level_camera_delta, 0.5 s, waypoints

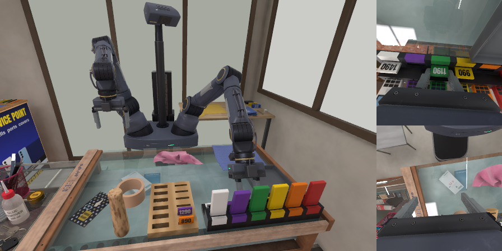R -319 304 690, 0 100 0, 100 0 8, 110. L 208 445 419, 8 82 -57, 99 0 13, 43. Base. Camera 1405, 1 40 92, 100 -2 0

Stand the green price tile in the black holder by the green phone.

R500500500500500500500 L500500500501500500515 B500500500
